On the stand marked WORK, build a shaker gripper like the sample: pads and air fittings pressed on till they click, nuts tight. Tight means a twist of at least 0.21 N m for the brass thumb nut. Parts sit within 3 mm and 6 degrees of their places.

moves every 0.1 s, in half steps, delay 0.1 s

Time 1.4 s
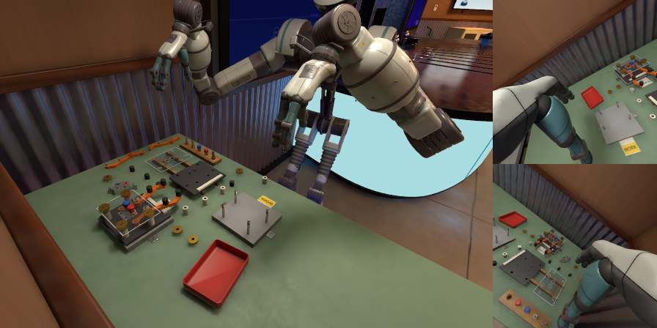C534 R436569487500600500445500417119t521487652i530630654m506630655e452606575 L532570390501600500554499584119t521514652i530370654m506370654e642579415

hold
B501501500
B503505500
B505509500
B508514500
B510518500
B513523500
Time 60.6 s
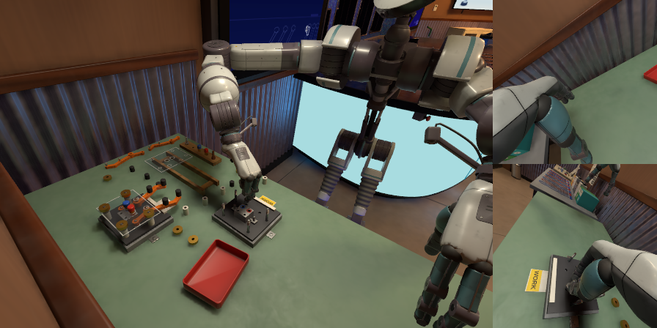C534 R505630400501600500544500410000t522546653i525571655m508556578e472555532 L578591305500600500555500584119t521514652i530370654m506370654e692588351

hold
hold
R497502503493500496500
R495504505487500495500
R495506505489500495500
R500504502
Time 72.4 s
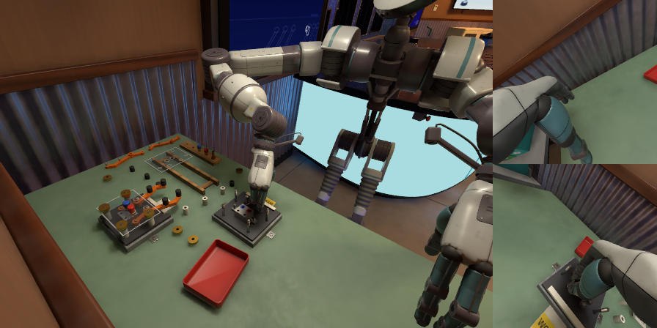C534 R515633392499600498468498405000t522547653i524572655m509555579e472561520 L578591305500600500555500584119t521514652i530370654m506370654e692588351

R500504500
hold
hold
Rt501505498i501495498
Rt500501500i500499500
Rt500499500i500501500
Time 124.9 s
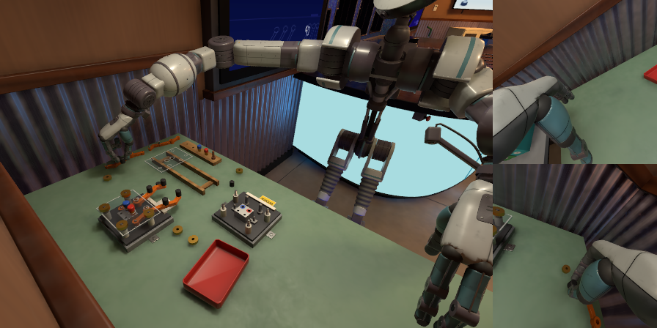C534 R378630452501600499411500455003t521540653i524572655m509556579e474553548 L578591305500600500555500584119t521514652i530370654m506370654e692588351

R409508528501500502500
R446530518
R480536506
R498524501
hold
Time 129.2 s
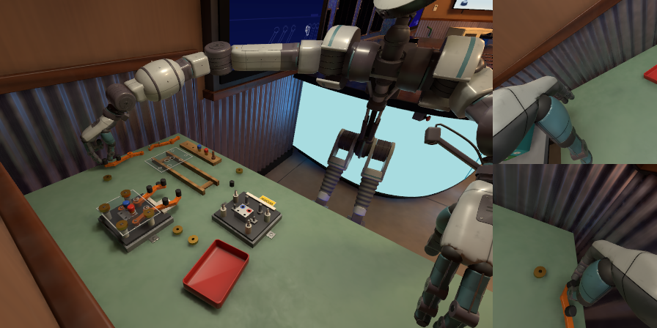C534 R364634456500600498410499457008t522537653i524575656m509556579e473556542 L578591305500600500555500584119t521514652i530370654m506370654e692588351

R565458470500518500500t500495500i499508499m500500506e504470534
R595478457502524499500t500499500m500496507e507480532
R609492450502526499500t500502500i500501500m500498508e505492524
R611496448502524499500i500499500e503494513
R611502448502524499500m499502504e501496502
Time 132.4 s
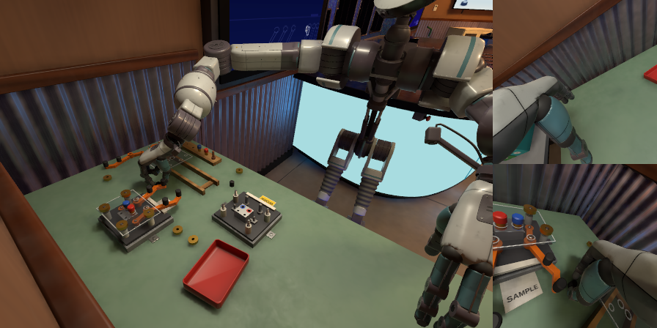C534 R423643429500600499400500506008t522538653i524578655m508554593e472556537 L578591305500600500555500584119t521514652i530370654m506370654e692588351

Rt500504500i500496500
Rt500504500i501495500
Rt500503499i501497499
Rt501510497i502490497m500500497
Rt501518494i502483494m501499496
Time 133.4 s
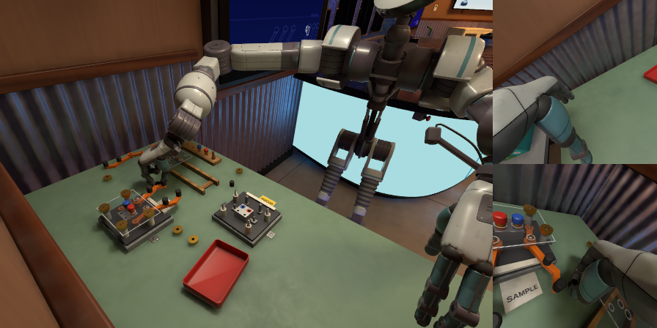C534 R423643429500600499400500506001t520542653i525574654m509554586e472556537 L578591305500600500555500584119t521514652i530370654m506370654e692588351

R500498500
R500484500500502500500t504519494m500500496
R499468506500506500500
R486456534500516500500m500501497e501482521
R472456567500526500500e505480540
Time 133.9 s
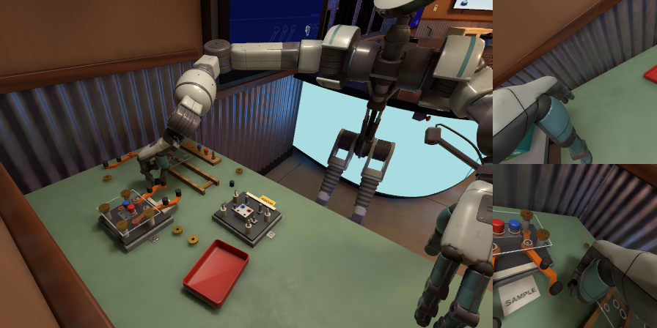C534 R422637431499600499401499512002t521542653i525574654m509554580e472554539 L578591305500600500555500584119t521514652i530370654m506370654e692588351

R459466593500532498500e508486551
R452478606500534498500e511492556
R451488612500534500500e512496554
R451488612502534500500e514496555
R451486612502534500500t505519494m500501499e516496555
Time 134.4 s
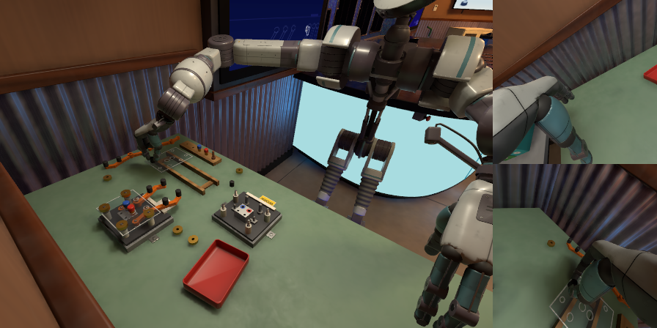C534 R411631456499600498408500539002t521542653i525574654m509555579e475552552 L578591306500600500555500584119t521514652i530370654m506370654e692588351

R451488612502532500500e515496549
R450490614502534499500e515496543
R451492610502536500500
R458506597502532500500
R466520574502526500500
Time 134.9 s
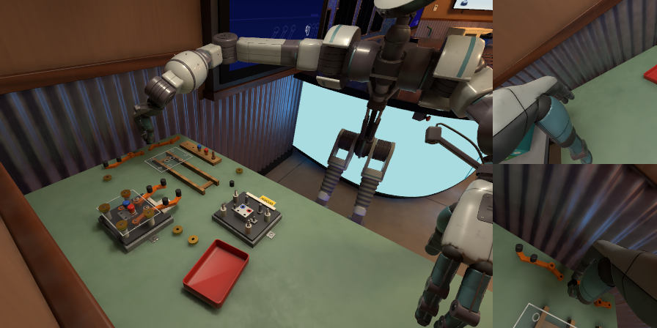C534 R397629489499600499426500568003t522542653i525574654m509556578e479551566 L578591306500600500555500584119t521514652i530370654m506370654e692588351

R480528542502520500500
R495532513502512500500
R500522498
hold
hold
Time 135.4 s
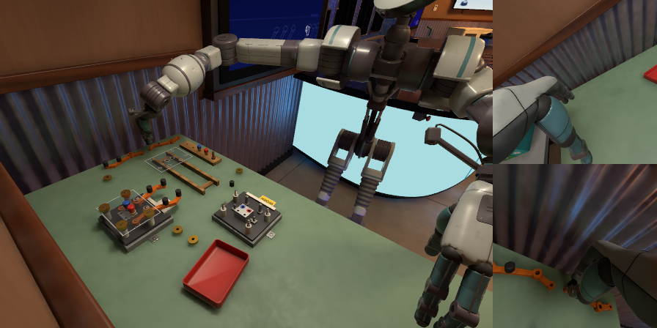C534 R395635494499600500434500575003t522542653i525574654m509556578e479552565 L578591305500600500555500584119t521514652i530370654m506370654e692588351

hold
hold
hold
R502504499
R502506499498500500500
R502506500
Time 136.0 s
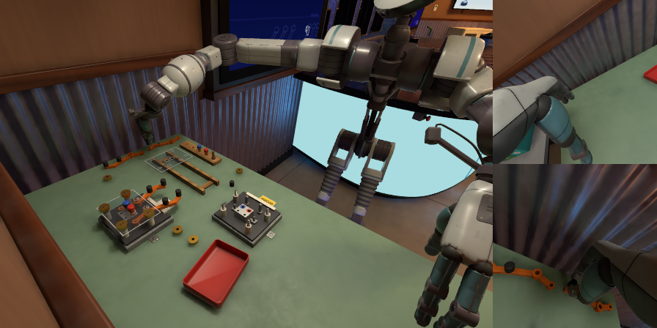C534 R395635494499600500433500575003t522542653i525574654m509556578e479552565 L578591305500600500555500584119t521514652i530370654m506370654e692588351

R502506500
R500506500t505520494i502483494
R500506500
R500508500
R500508500
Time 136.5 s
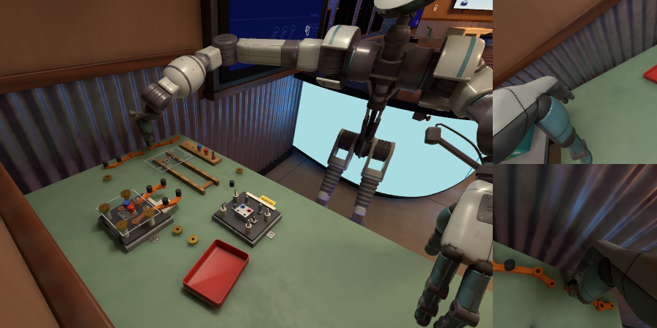C534 R395637494500600499433500575002t523542653i524574654m509556578e479553565 L578591305500600500555500584119t521514652i530370654m506370654e692588351

R500510500
R500512500
R500512500
R500510500
R500508500
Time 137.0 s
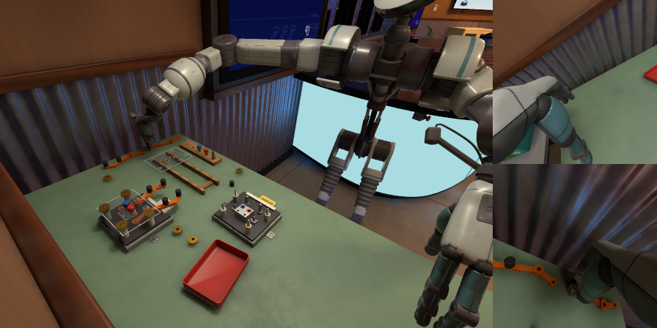C534 R395640494499600499433500575002t524542653i524574654m509556578e479553564 L578591305500600500555500584119t521514652i530370654m506370654e692588351

R500508500
R500508500
hold
Rt502519494i503482494
hold
R500504500
R500500500
R498498500
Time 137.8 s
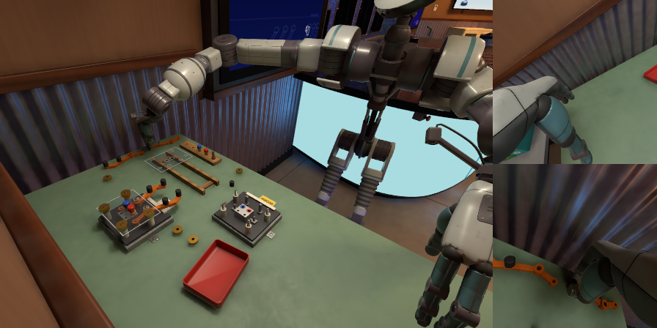C534 R395640494499600499434500575002t524542653i524574655m509556578e479553564 L578591305500600500555500584119t521514652i530370654m506370654e692588351

R498498500
R500498500
hold
hold
R500498500
Rt501519494
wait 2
R500502500t501509497i502490497
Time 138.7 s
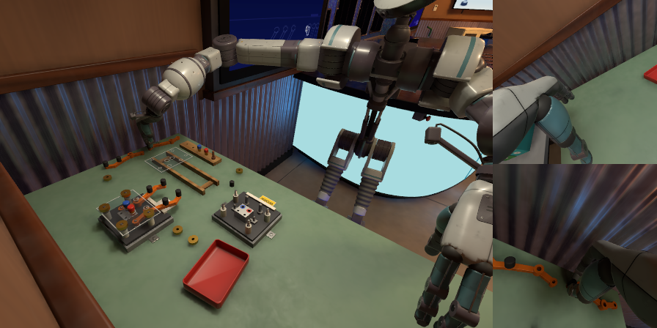C534 R395640494499600499433500575002t523542653i524575655m509556578e479553564 L578591305500600500555500584119t521514652i530370654m506370654e692588351

R500504500t501500500i500499500
Rt500499500i500501500
R500498500
R500486500t500500499i500501500
R502470499500498498500t500499500
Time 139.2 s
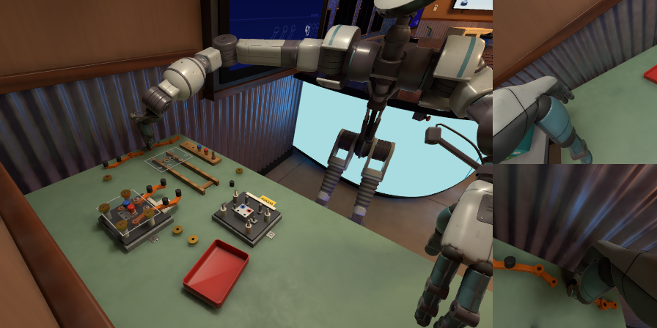C534 R395639494500600499433500575006t523540653i524577655m509556578e479553565 L578591305500600500555500584119t521514652i530370654m506370654e692588351

R510452494500486500500t500495500i499505500m500500501
R522446487500472500500t499493500i499506499m500501504
R543458473500458500500t499495500i499505500m500498508
R563478461500448500500m500498510
R575494454500438500500t499499500m500499506
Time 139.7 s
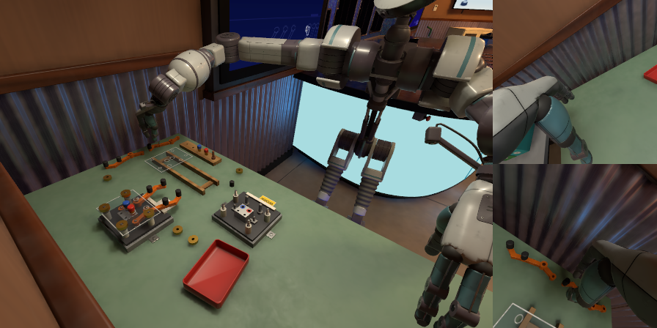C534 R404628489500600500415500552014t522534653i523583655m509554586e483551574 L578591305500600500555500584119t521514652i530370654m506370654e692588351

R580498449499432498500m500501504
R590500443499430498500t499500500m500500503
R597500439498430500500m500500503
R602500436499428498500
R602500436499428498500m500500502e517500525
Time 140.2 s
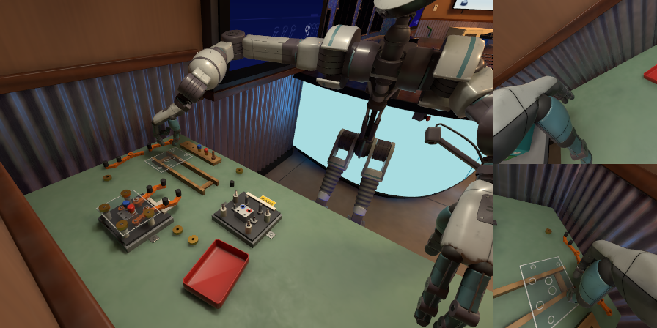C534 R428628473499600501401500490014t521534653i523583655m509555592e488549584 L578591305500600500555500584119t521514652i530370654m506370654e692588351

R602502436497428497500e514502520
R602502436497430497500e509502513
R602498436497430497500e503500503
R602500436499428498500e497500493
R602500436499428498500e493500486
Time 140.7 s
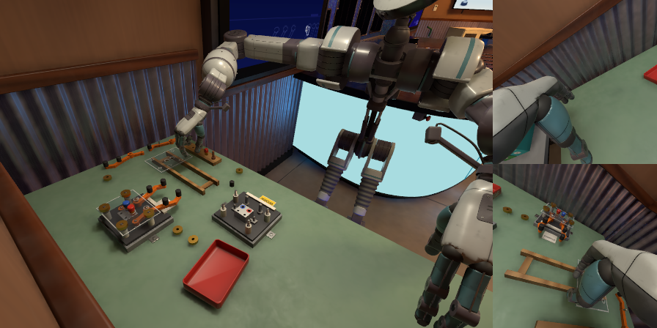C534 R455627456499600501428500431014t521534653i523583655m509554593e490550586 L578591305500600500555500584119t521514652i530370654m506370654e692588351

R600500435499428498500e487502476
R595500438497430495500
R585502444499430496500
R568502457499428498500
R554504463499432498500
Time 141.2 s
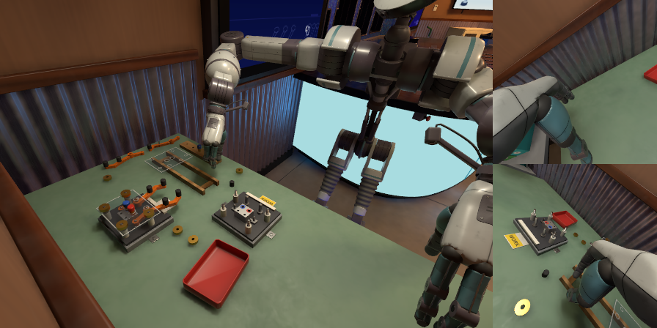C534 R479627441498600501486500401014t521534653i523583655m509554593e485551578 L578591305500600500555500584119t521514652i530370654m506370654e692588351

R553514465499448496500e476500455
R558524462499464496500
R544530469499476498500
R524532485500484498500
R507520496500490498500
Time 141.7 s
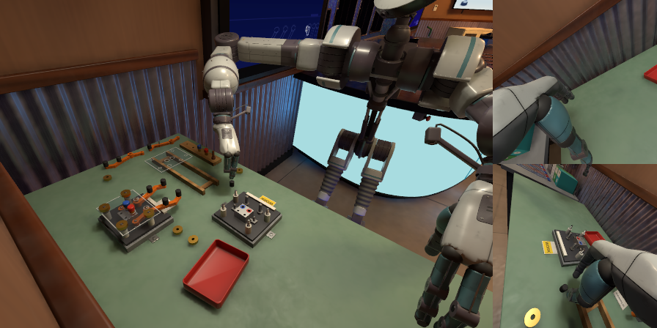C534 R490633433499600500518500402014t521534653i523583655m509554593e480552568 L578591305500600500555500584119t521514652i530370654m506370654e692588351

hold
hold
hold
hold
R498510500
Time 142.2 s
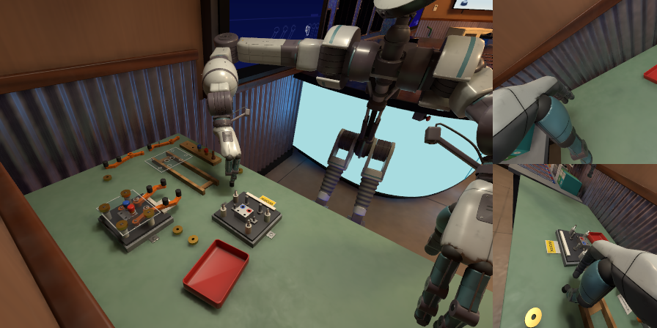C534 R491634433500600500520500402014t521534653i523583655m509554593e480552568 L578591305500600500555500584119t521514652i530370654m506370654e692588351

R498522501
R500534500
R500538500
R500532500
R500520500
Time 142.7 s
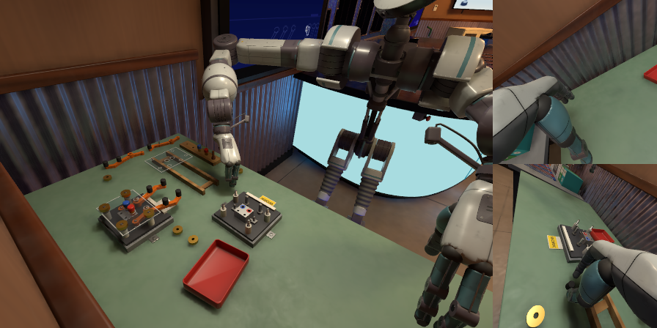C534 R490642433500600500520500402014t521534653i523583655m509554593e479553566 L578591305500600500555500584119t521514652i530370654m506370654e692588351

R500508500
R500502500498502500500
R500500500
R500500502500500500500
hold
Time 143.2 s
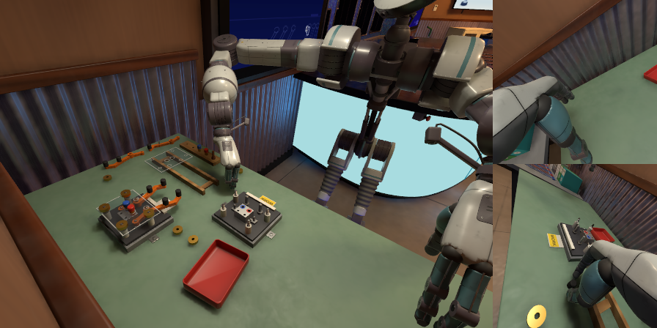C534 R490643433500600500520500402014t521534653i523583655m509554593e479554566 L578591305500600500555500584119t521514652i530370654m506370654e692588351

hold
Rt500502500i500497500
Rt500505500i501494500
Ri501494500
Rt500504500i501494500
Rt500504500i501494500
Rt500504500i501494500
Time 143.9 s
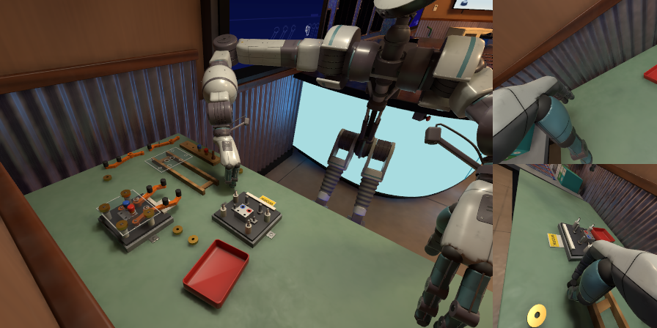C534 R490643433500600500520500402006t522539653i524576655m509554593e479554566 L578591305500600500555500584119t521514652i530370654m506370654e692588351

Rt500502499i500496499
Rt501510497i502490496m500500497
R500502500t502517494i503483493m500499496
Rt502520494i503481493m500499496
Rm500500496
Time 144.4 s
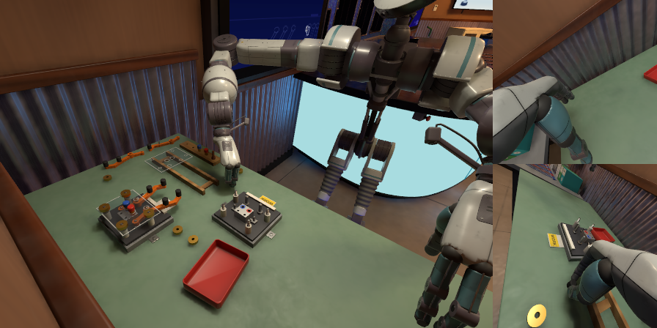C534 R490643433500600500520500402003t522540653i525573655m509554591e479554566 L578591305500600500555500584119t521514652i530370654m506370654e692588351

R500496500m500500496
R500482500500504500500m500500496
R495468503500510500500m500500496
R472460522500518500500
R444460546500528500500m500500496
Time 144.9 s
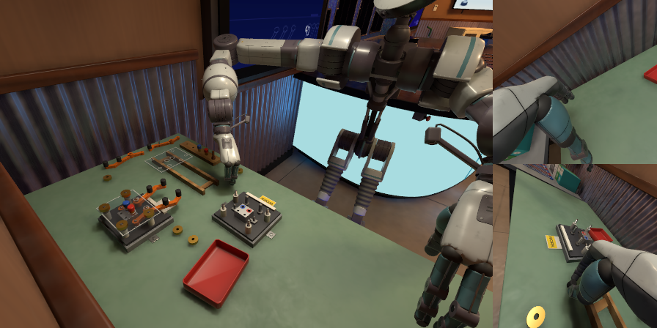C534 R490640433500600500516500401002t521541653i524573655m509554584e480553567 L578591305500600500555500584119t521514652i530370654m506370654e692588351

R418470567500542500500
R406482576500552500500
R403490580500552500500m500501498
R401492577500548500500
R401492577502544500500e535498553
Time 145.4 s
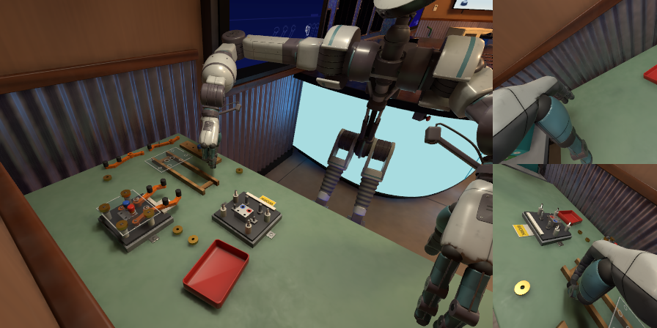C534 R466632453501600499474499404002t521541653i524573655m509555580e491549589 L578591306500600500555500584119t521514652i530370654m506370654e692588351

R401492577501544502500e532500547
R401492577501544502500e529500542
R401488577500544502500e525498533
R401494579501546502500e521498525
R401494579501546502500e518502521
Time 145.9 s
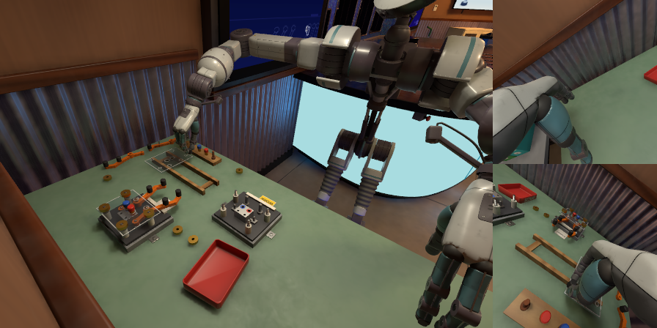C534 R443630472501600499440499420002t521541653i524573655m509555579e498549598 L578590305500600500555500584119t521514652i530370654m506370654e692588351

R401492577502544500500
R401490577502544500500
R401492577501550502500
R406496576501554502500
R417508565501546502500e492506492
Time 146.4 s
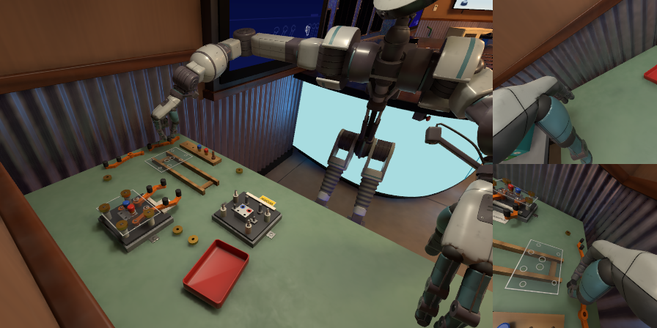C534 R413628496501600499410500457002t521541653i524573655m509555579e500548601 L578591305500600500555500584119t521514652i530370654m506370654e692588351

R435520550501532502500
R461532526501520502500
R488538507501512502500
R500524498501506502500
hold
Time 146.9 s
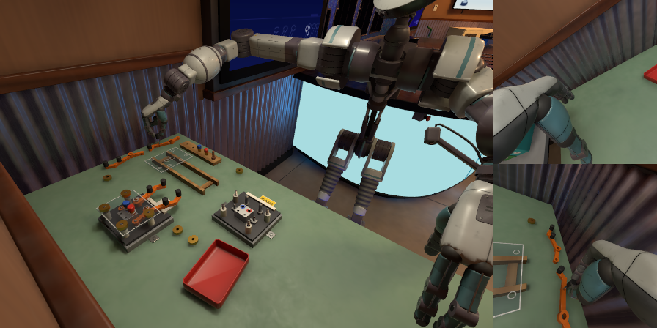C534 R402634505500600498402500479002t521541653i524573655m509555579e498549598 L578591305500600500555500584119t521514652i530370654m506370654e692588351

hold
R500500500502500500500
hold
hold
R500504498498500501500
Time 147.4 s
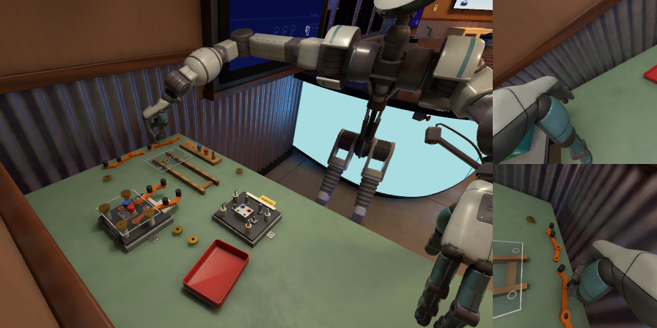C534 R402635505499600500402499480002t521541653i524573655m509555579e498549598 L578591305500600500555500584119t521514652i530370654m506370654e692588351

R503508497
R502508499500500502500
R500506498
R500506500
R500508500
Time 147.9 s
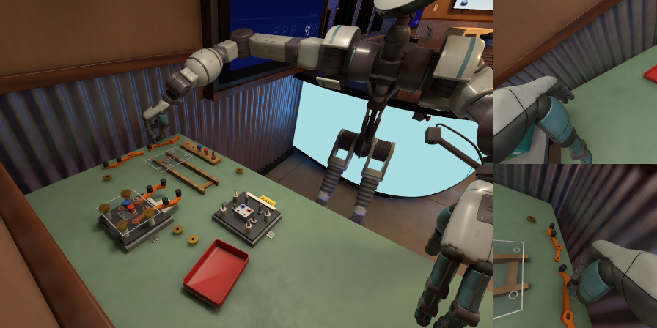C534 R402636504498600499402498480002t521541653i524573655m509555579e498549598 L578591305500600500555500584119t521514652i530370654m506370654e692588351

R500508500
R500508500
R502512500
R500514500
R498512500
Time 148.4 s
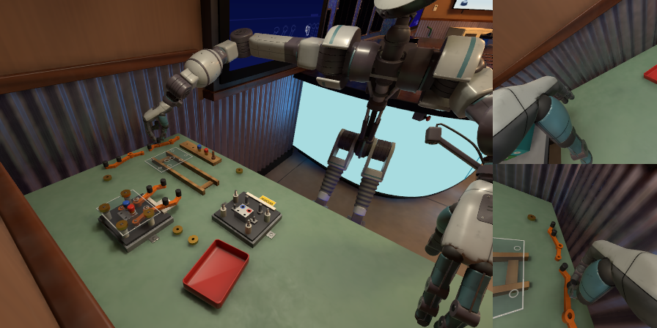C534 R403638504498600499402498480002t521541653i524573655m509555579e498549597 L578591305500600500555500584119t521514652i530370654m506370654e692588351

R500510500
R500508500t504519494m500501499
R500508500
hold
hold
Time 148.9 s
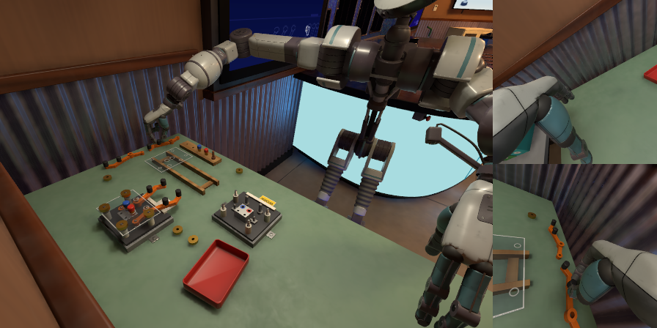C534 R403640504498600498402498480003t522541653i524573655m509556578e497549597 L578591305500600500555500584119t521514652i530370654m506370654e692588351

hold
hold
R500504500
R500500500
R500498500
R500496500
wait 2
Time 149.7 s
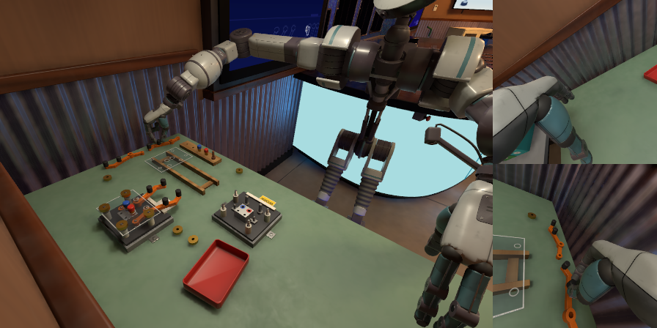C534 R403640504498600499402498480003t522541653i524573655m509556578e497549597 L578591305500600500555500584119t521514652i530370654m506370654e692588351

hold
hold
hold
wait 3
R500502500t501512497i502489497
Rt500502500i500498500
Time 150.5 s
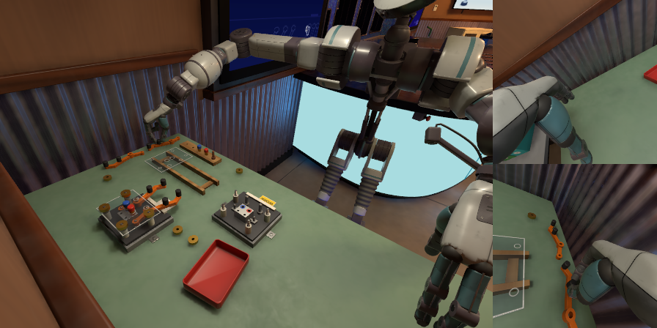C534 R403640504498600499402498480003t522541653i524573655m509556578e497549597 L578591305500600500555500584119t521514652i530370654m506370654e692588351

R500502500t500499500i500501500
R500500500
R500492500t500499499i500500499
R500480500i500500499
R500474500t500496500i499504500
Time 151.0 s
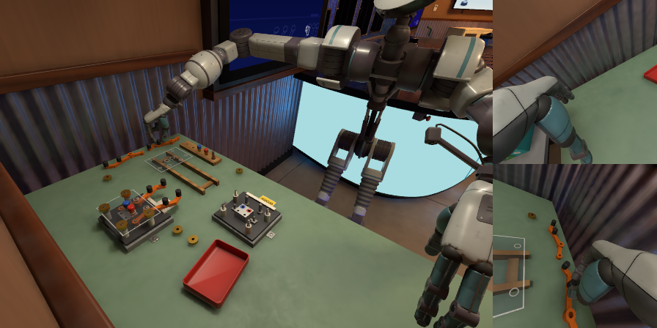C534 R402639504498600499402498480006t522539653i524575655m509556578e497549597 L578591305500600500555500584119t521514652i530370654m506370654e692588351

R500474500t500494500i499508500m500500502
R500484500t500496500m500498509
Rt500498500m500499506
Rm500499509
Rm499500506
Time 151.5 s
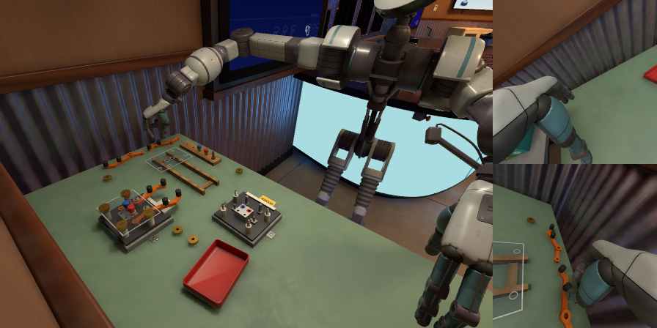C534 R402635504498600499402498480014t522534653i523583655m509555585e498549598 L578591305500600500555500584119t521514652i530370654m506370654e692588351

Rm500500501
Rt499495502i500507502m500500504
Rt499481503i499522503m499504526
Rt500467501i506536501m497529554
Rt501464498i510535497m496559557
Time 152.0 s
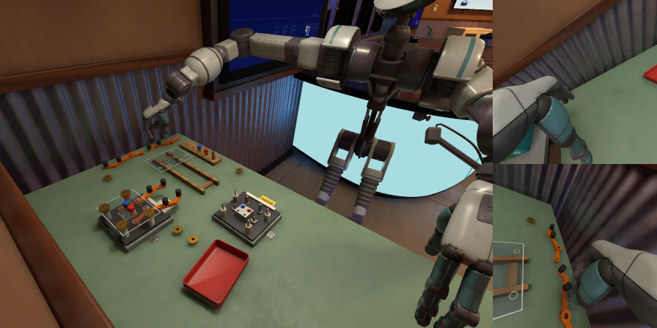C534 R402635504498600499402498480035t521521655i522599658m508554607e498549598 L578591305500600500555500584119t521514652i530370654m506370654e692588351

Rt501471496i509524496m501569535
Rt500484497i506512497m503541510
Rm504522500
hold
hold
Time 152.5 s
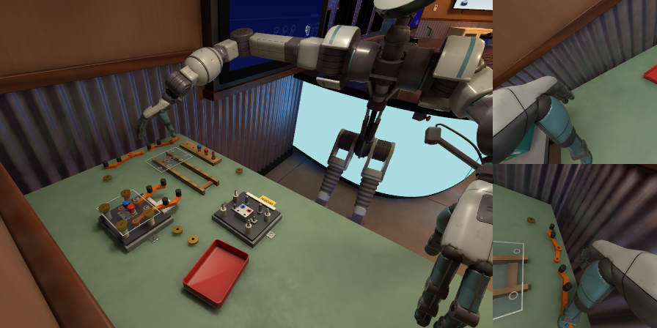C534 R402635504498600499402498480119t521486652i534630653m509627655e498549598 L578591305500600500555500584119t521514652i530370654m506370654e692588351

R500498500t500501500i500495501m500497500
R499494498500502500500t500505501i500491501m500493500
R496490493500504500500t500508501i500489501m500490500
R491490487500504500500t500510501i500490500m500489500
R484490482500508500500t500510500i500490500m500489500
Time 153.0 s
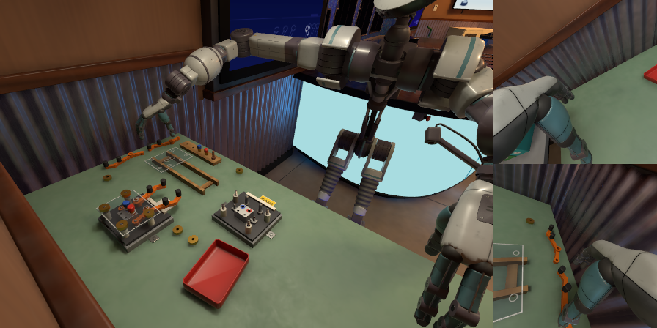C534 R402633503498600499402498482106t521493653i534619655m509621654e497549597 L578591305500600500555500584119t521514652i530370654m506370654e692588351

R479492475500512500500t500510500i500490500m500489500
R474494469500520500500t500510500i500490500m500490500
R471496464500526500500t500511500i500490500m500489500
R468496460502526500500t500511500i500489500m500489500
R467496457502524500500t500511500i500489500m500489500
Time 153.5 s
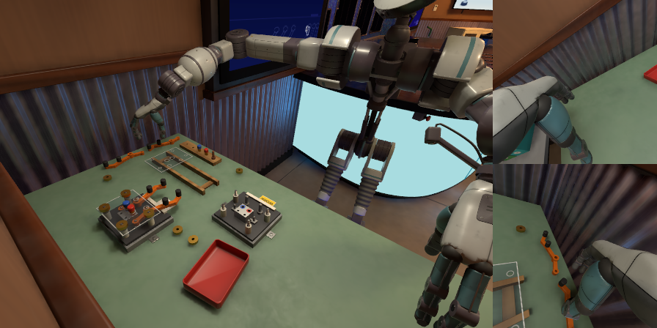C534 R395631495499600498400499498073t521510653i534603655m509603655e489550586 L578591305500600500555500584119t521514652i530370654m506370654e692588351

R467496459502522500500t500511500i500489500m500489500
R467496459502520500500t500510500i500489500m500489500
R467496459500520500500t500510500i500489500m500489500
R467496459500520500500t500509500i500495500m500495500e468496435
R467498459502520500500t500510500i500495500m500495500e471494431
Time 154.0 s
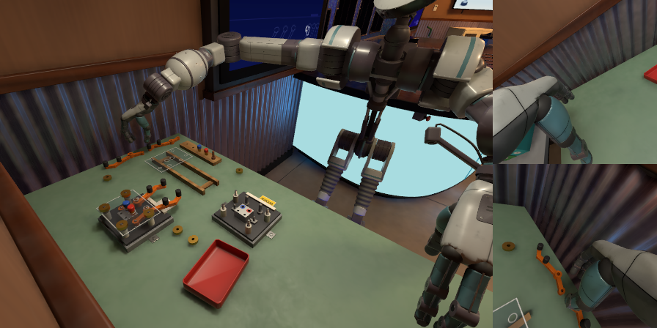C534 R386630484499600498402500518039t521525653i534585655m509586655e481551569 L578591305500600500555500584119t521514652i530370654m506370654e692588351

R465494457502520500500t500502499i500497499m500497499e473500430
R470502462502522500500t501512497i499490498m499491497
R473506467500522500500t500501500i500499500m500498500
R476512472500518500500t500501501
R481516477502514500500t500502500i500501500m500500501
